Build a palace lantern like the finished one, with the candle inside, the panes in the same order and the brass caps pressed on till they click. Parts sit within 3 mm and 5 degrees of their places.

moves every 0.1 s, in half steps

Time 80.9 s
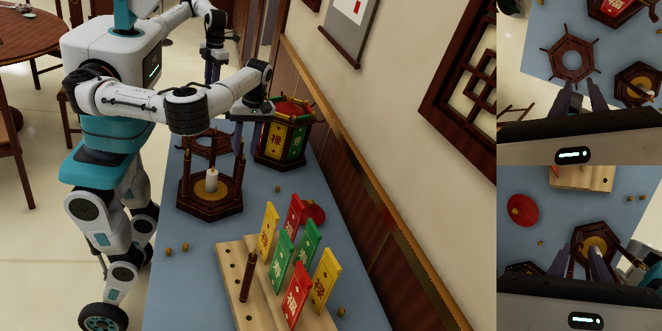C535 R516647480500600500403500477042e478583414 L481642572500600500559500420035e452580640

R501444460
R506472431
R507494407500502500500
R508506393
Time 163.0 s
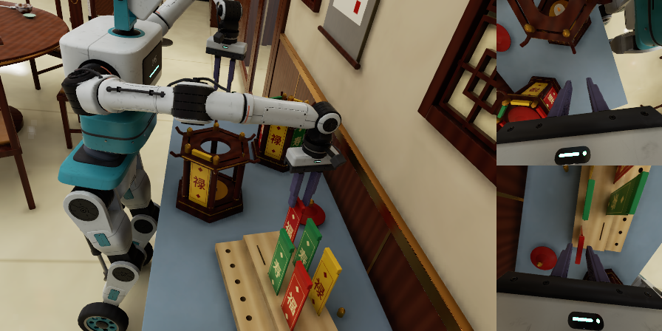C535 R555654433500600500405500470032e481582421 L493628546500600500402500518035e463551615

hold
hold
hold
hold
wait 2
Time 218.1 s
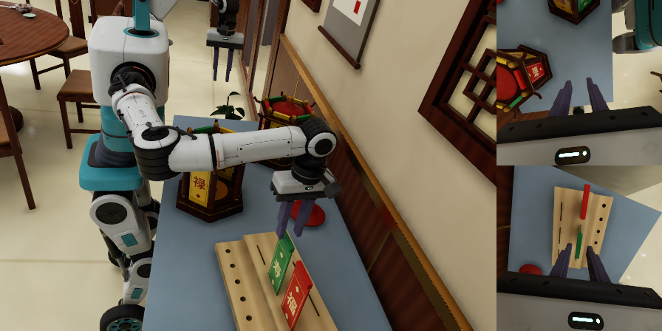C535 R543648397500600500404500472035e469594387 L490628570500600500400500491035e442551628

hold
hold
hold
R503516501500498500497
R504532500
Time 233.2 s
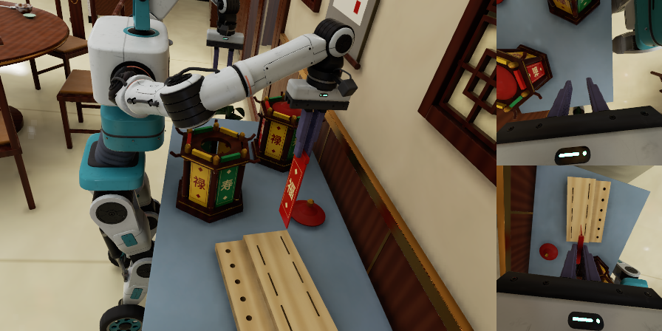C535 R544606426500600499402500480011e480571400 L490628570500600500400500491035e443551628

R471454615503508501500e507454531
R469454612502506499500e502448534
R464454610502506499500e506452538
R461456610503508501500e511456542
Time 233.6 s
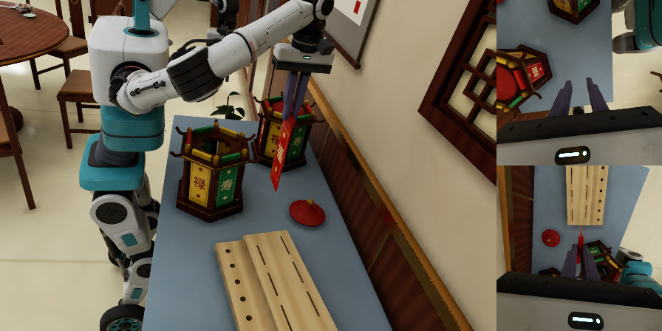C535 R537597447501600499401500484011e482561407 L490628570500600500400500491035e443551628

R459460611503508501500e511458545
R455468611501506502500e507460547
R450476611501506502500e506460550
R446486609502506499500e503464547
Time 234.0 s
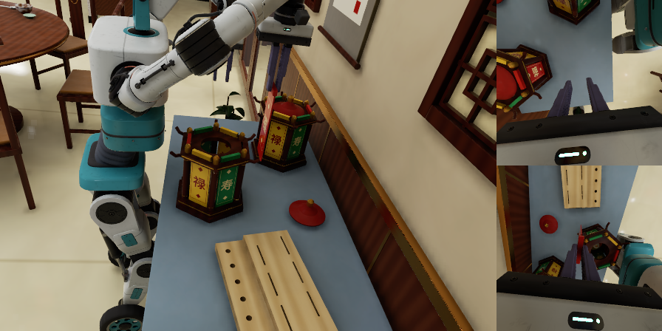C535 R526590474500600499400500490011e483552418 L490628570500600500400500491035e443551627

R444498606502504499500e502468546
R448514589501504502500e504478537
R459530569e506488526
R477540539e507500508
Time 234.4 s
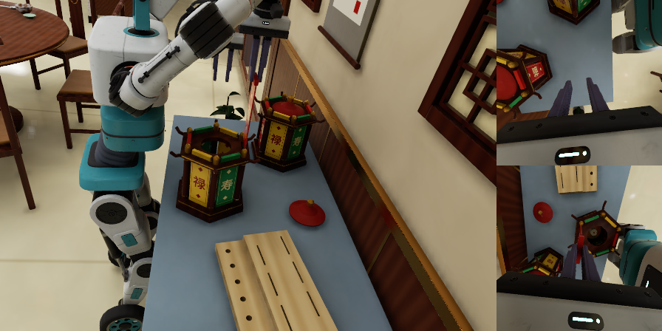C535 R515594491500600499400500493011e484546426 L490628570500600500400500491035e443551628

R491540517
R499524503
R500508500
R500500500
hold
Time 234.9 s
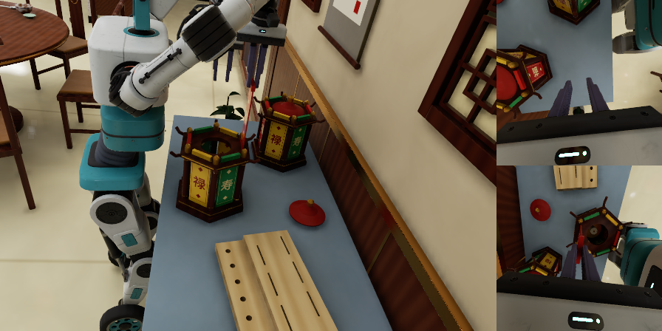C535 R515598493500600500400500493011e485547426 L490628570500600500400500491035e443551628

R502500499
R504502500
R507504500
R505506501
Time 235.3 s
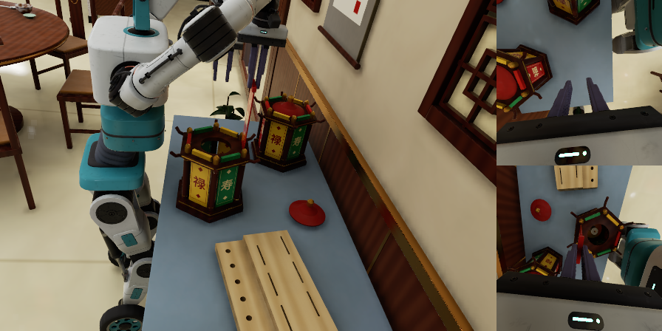C535 R515599493500600500400500493011e486548426 L490628570500600500400500491035e443551628

R503508501
R500508500
R500508500
R500508500
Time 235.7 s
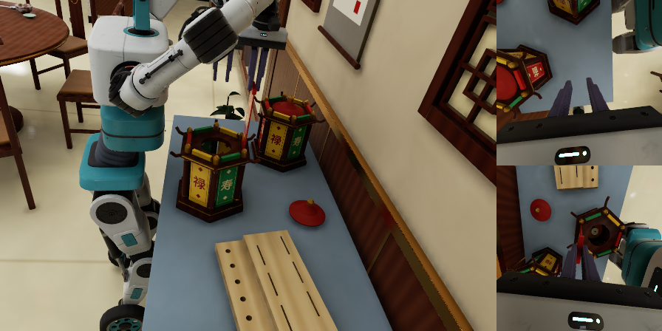C535 R516601493500600499400500493011e486548426 L490628570500600500400500491035e443551628

R500506500
R500504500
hold
hold
hold
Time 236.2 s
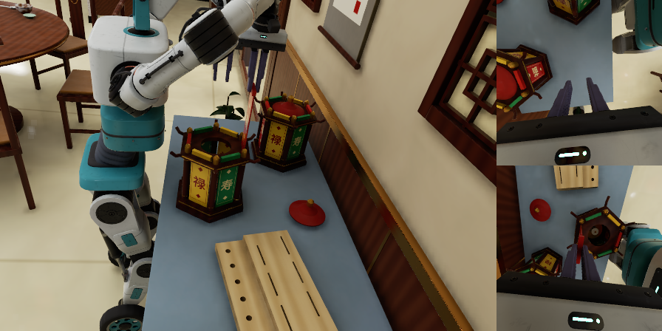C535 R516602493500600499400500493011e486549425 L490628570500600500400500491035e443551628

R498530501
R498562501
R499584498502500499500e509522483
R497594499502500499500e510522485
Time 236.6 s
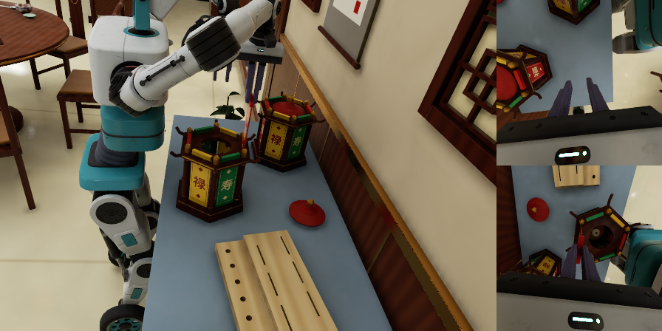C535 R516611493500600499400500493011e488552423 L490628570500600500400500491035e443551628

R497596499
R498596501
R498592501
R500582500501500497500
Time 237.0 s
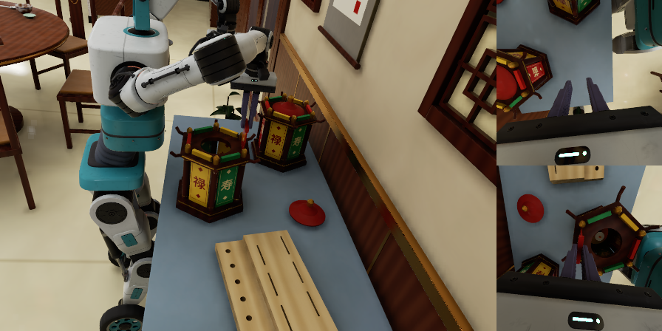C535 R515635493500600500400500492011e492558422 L490628570500600500400500491035e443551628

R500562500e513514502
R500540500e507506503
R500520500
hold
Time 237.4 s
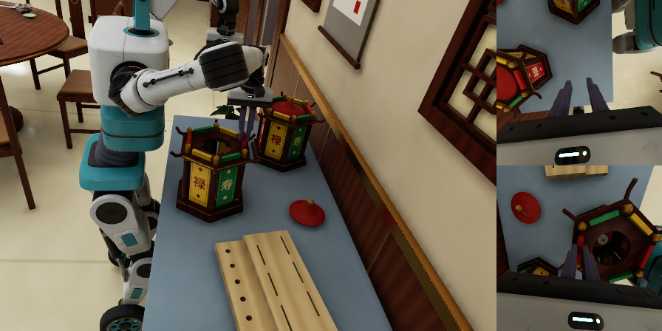C535 R515645493502600500400502493011e494561422 L490628570500600500400500491035e443551628

hold
hold
R500500500
R499502498
R499506498
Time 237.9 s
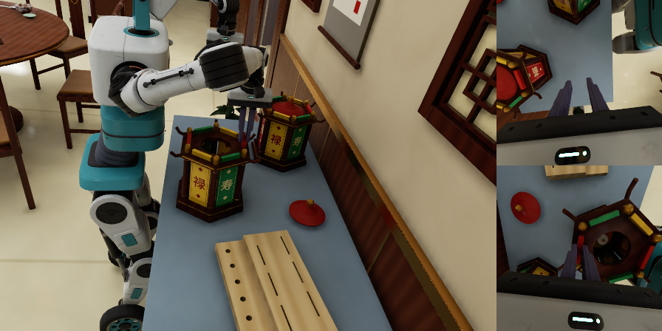C535 R515645493502600500400502492011e494561422 L490628570500600500400500491035e443551628

R499508498
R500510500
R500512500
R500500500
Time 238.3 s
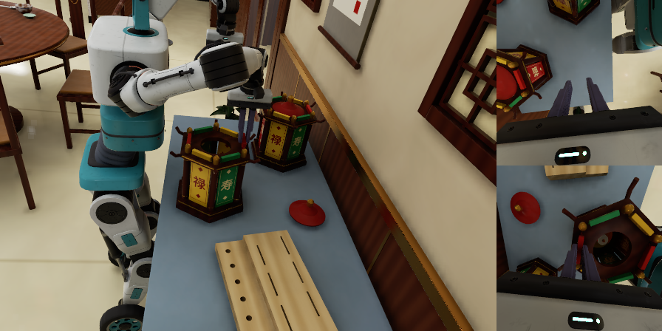C535 R515646493502600500400502492011e495561422 L490628570500600500400500491035e443551628

hold
hold
hold
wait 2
R500496500
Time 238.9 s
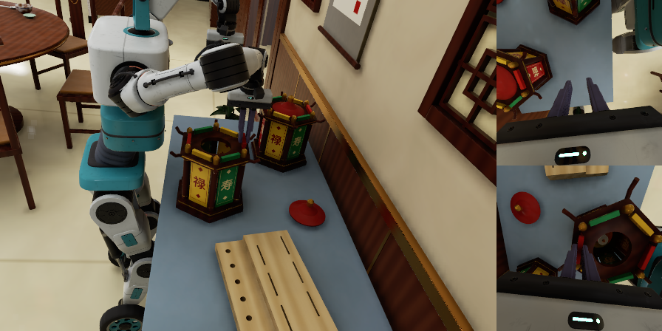C535 R515646493502600500400502492011e495561422 L490628570500600500400500491035e443551628

R500494500
hold
R501498502501500497500
hold
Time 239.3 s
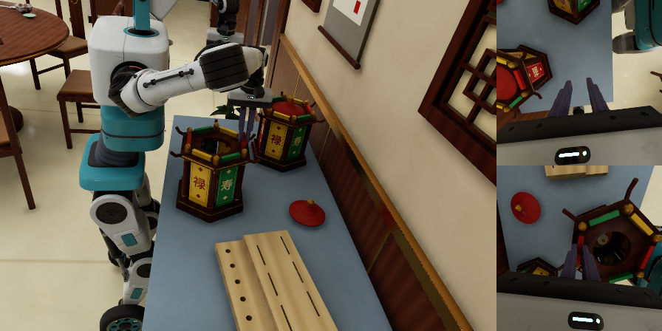C535 R515645493502600500400502493011e494561422 L490628570500600500400500491035e443551628

hold
hold
R502502499
R502506499
R500510500
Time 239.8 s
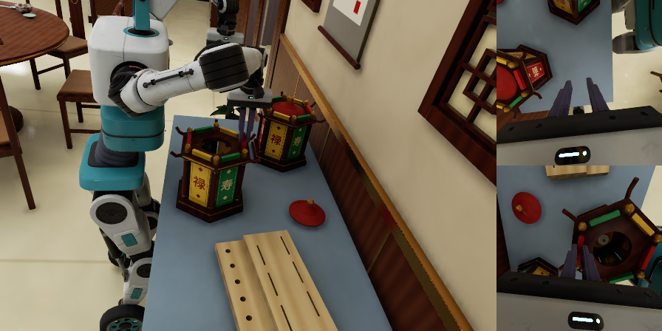C535 R515645493503600500400503493011e495561421 L490628570500600500400500491035e443551628

R500512500
R500500500
hold
hold
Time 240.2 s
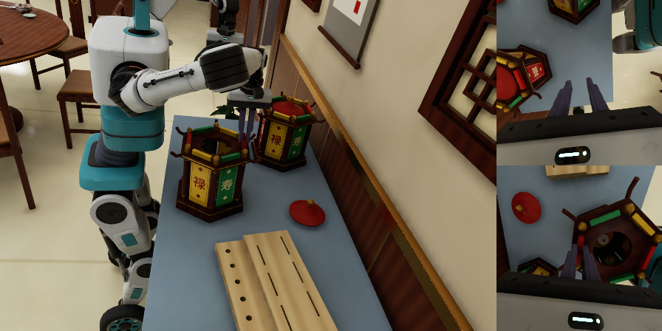C535 R515646493503600500400503493011e495561421 L490628570500600500400500491035e443551628

hold
hold
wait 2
R500496500
R500494500
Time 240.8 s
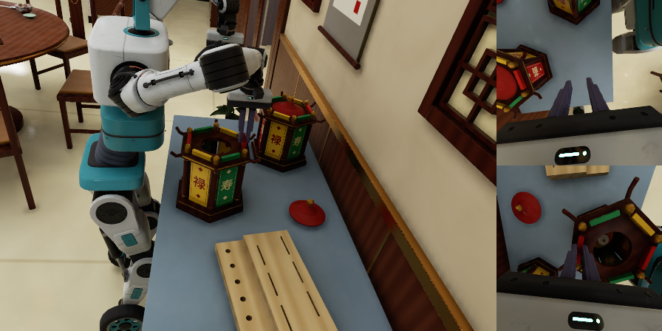C535 R515645493503600500400503493011e495561421 L490628570500600500400500491035e443551628

hold
R500498500499500503500
hold
hold
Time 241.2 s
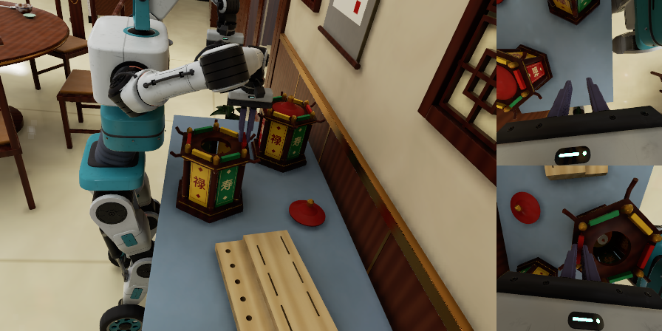C535 R515645493501600500400501493011e495561422 L490628570500600500400500491035e443551628

hold
R500504500
R500508500
R500512500
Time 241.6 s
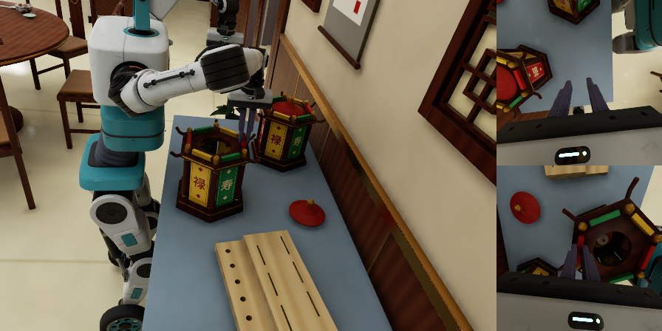C535 R515646493502600500400502493011e495562422 L490628570500600500400500491035e443551628

R500512500
R500500500
hold
R502500499
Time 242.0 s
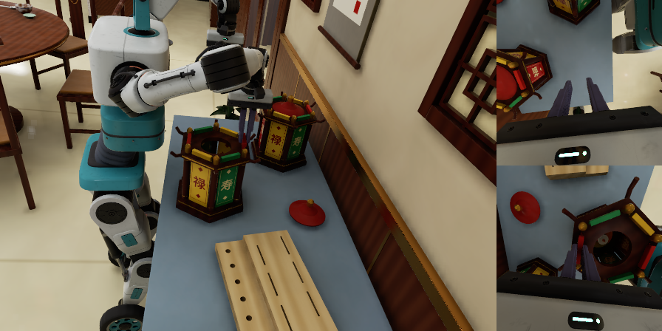C535 R515646493502600500400502493011e495562422 L490629570500600500400500491035e443551628

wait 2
R500500500
R500498500
R500496500
R500494500
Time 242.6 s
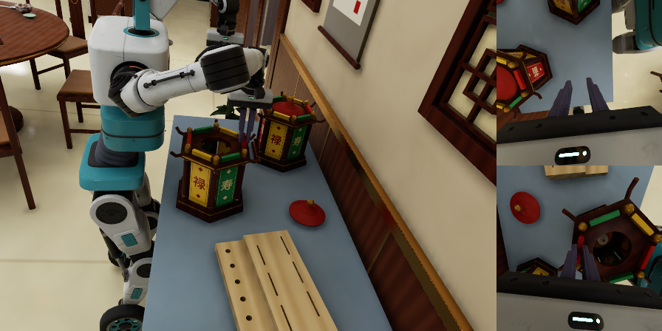C535 R515645493501600500400501493011e495562422 L490628570500600500400500491035e443551628

R500496500500500496500
hold
R500498500501500497500
hold
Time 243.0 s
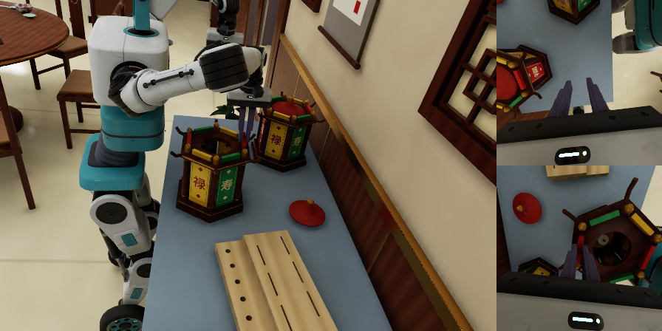C535 R515645493504600500400504493011e494561421 L490628570500600500400500491035e443551628

hold
R500500500
R500504500
R500508500
R500512500
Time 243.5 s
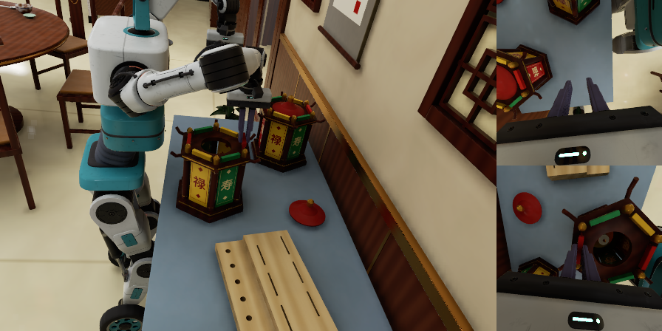C535 R515646493504600500400504493011e495562421 L490628570500600500400500491035e443551628

R500512500
R500500500
hold
hold
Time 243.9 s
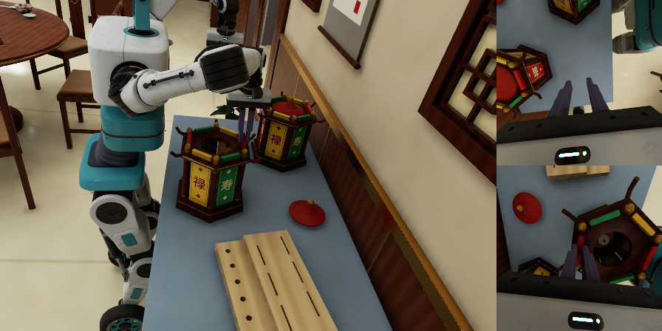C535 R515646493504600500400504493011e495562421 L490628570500600500400500491035e443551628

hold
hold
hold
R500496500
R500494500
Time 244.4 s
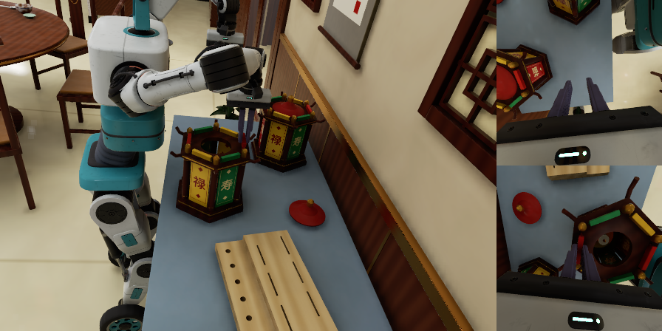C535 R515646493504600500400504493011e495562421 L490628570500600500400500491035e443551628

R503494501499500503500
R503496501500500507500
hold
hold
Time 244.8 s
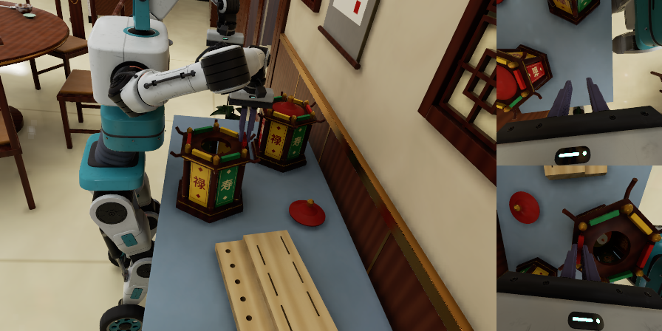C535 R515645493500600500400500493011e495562422 L490628570500600500400500491035e443551628

hold
R500500500
R500504500
R500508500
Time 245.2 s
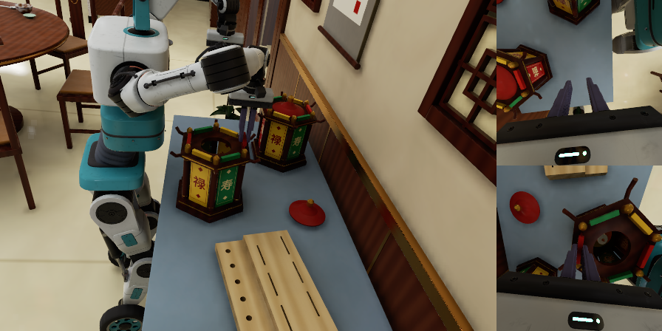C535 R515645493501600500400501493011e495562422 L490628570500600500400500491035e443551628

R500510500
R500510500
R500512500
R500512500
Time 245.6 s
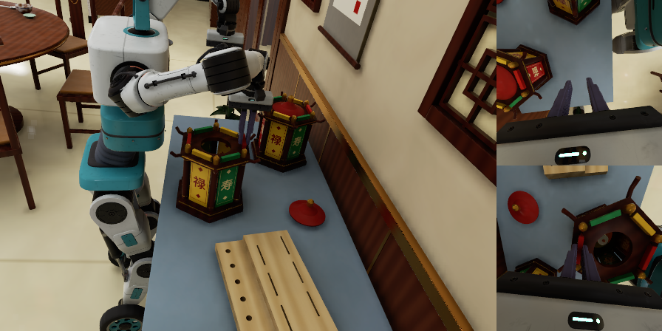C535 R515647493500600500400500493011e496563422 L490628570500600500400500491035e443551628

R502512499
R502510499
R500510500
R500510500
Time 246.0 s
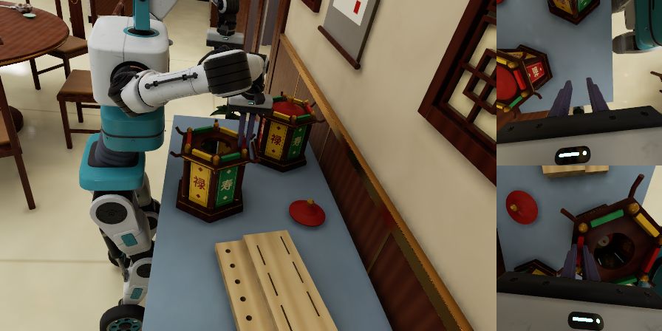C535 R515650493500600500400500493011e497564422 L490628570500600500400500491035e443551628

R500508500
hold
hold
R500504500500500500533
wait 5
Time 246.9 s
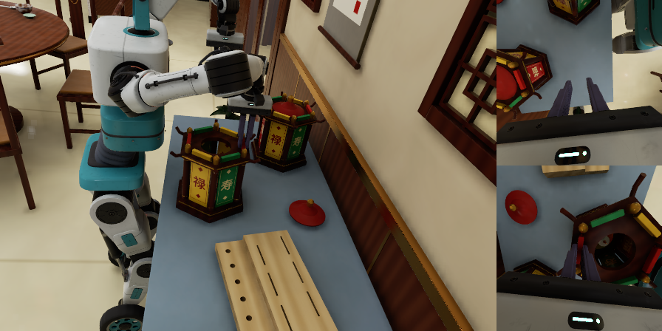C535 R515651493500600500400500493011e497564422 L490628570500600500400500491035e443551628

hold
hold
R500500500
hold
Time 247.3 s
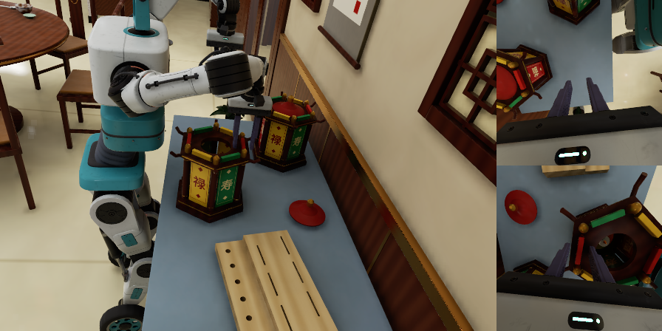C535 R515651493500600500400500493044e497565422 L490628570500600500400500491035e443551628

R500492500
R502464499
R506438499
R524436497e486480499
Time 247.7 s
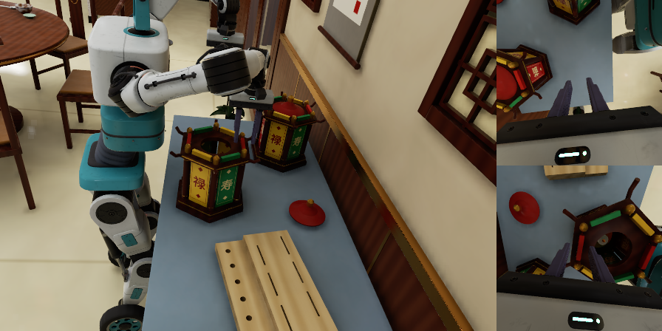C535 R516644493500600500400500493044e495563421 L490628570500600500400500491035e443551628

R544458492500498500500e496488505
R561496489
R572530487500498500500
R582556486500496500500
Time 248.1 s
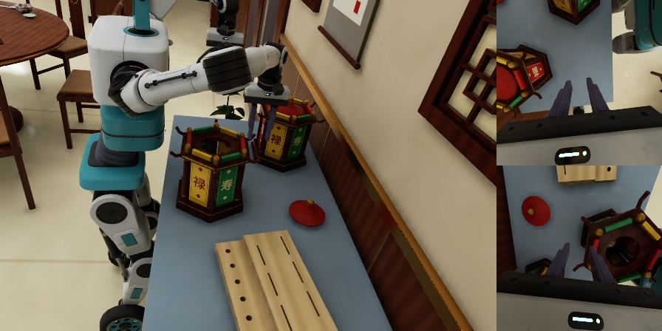C535 R528642491500600500400500491044e497564423 L490628570500600500400500491035e443551628

R589568484500494500500
R591574485499494498500
R591574485499494498500e533540532
R591574485e532542534
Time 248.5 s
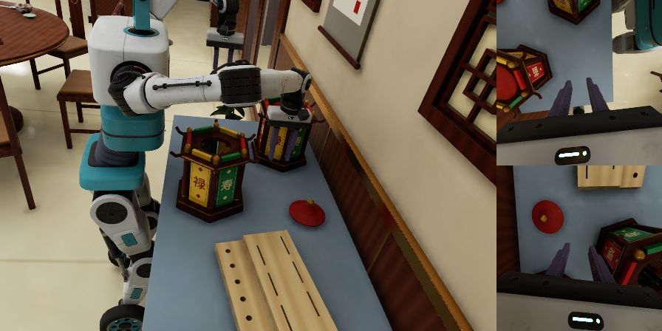C535 R547657487499600500401499487044e505573429 L490628570500600500400500491035e443551628

R591572485501496497500e532548537
R591574485501494497500e532556542
R591574485501494497500e532562549
R590570486501496497500e529566557
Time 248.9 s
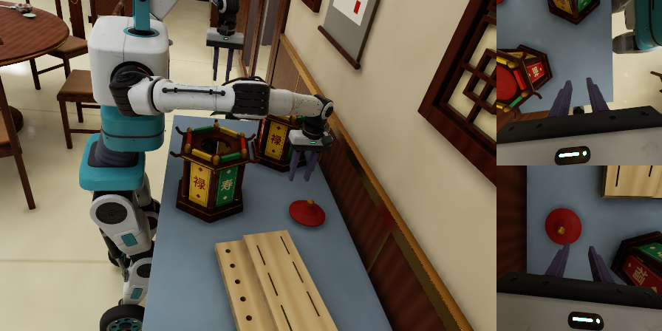C535 R567673484499600500401499483044e512585438 L490628570500600500400500491035e443551628

R583566487e526568566
R560556492501498497500
R536542495
R518520499
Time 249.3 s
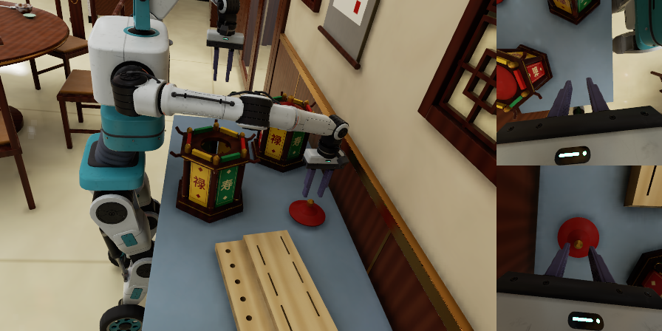C535 R580685482499600500402499482044e515598450 L490628570500600500400500491035e443551628

hold
R501498502499500498500
hold
R500506500
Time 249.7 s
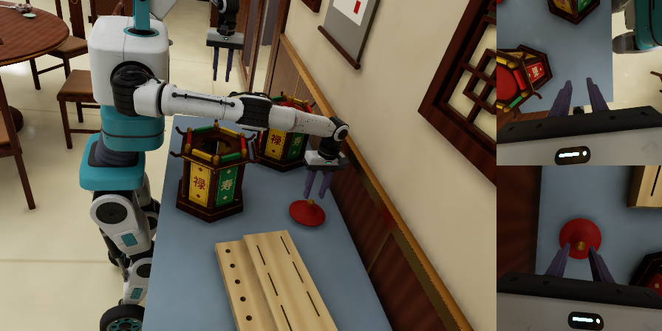C535 R581686482500600500402500482044e515599451 L490628570500600500400500491035e443551628

R499526498
R496544498
R496544498
R499532498
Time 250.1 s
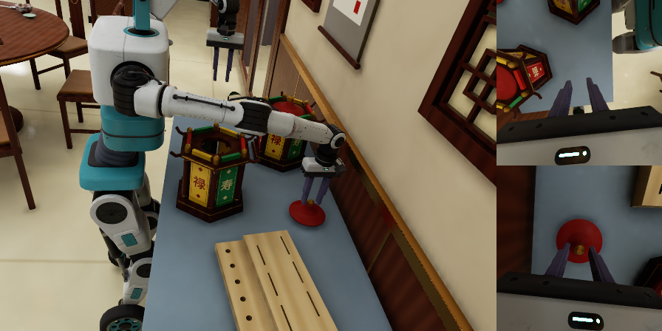C535 R580693482500600500402500482044e515603452 L490628570500600500400500491035e443551628

R502516499
hold
hold
R498500501500500500460
R500500500500500500460
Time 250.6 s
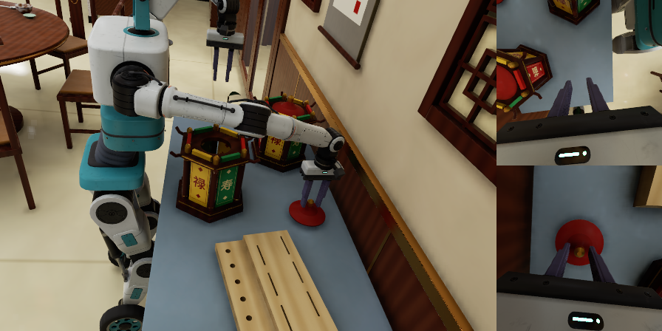C535 R581695481500600500402500482044e515604452 L490628570500600500400500491035e443551628

R500500500500500500460
R500500500500500500462
R500500500
hold
hold
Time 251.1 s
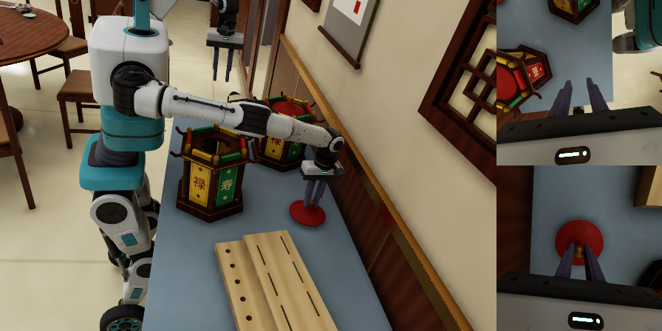C535 R581695481500600500402500482023e515604452 L490628570500600500400500491035e443551628

R494480501
R487446501
R473414502
R454396504
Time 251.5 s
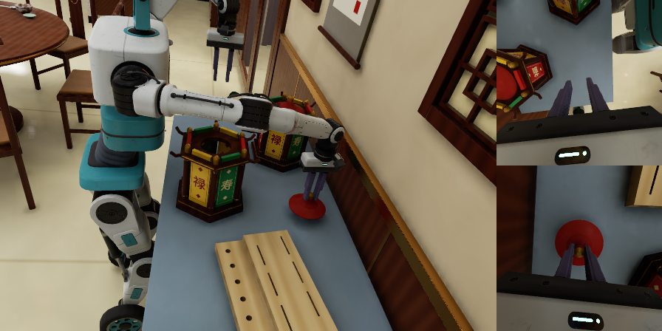C535 R579688482500600500402500482023e515596446 L490628570500600500400500491035e443551628

R441388507500502500500
R439386506e473422451
R439388506499502503500e468424463
R439390506
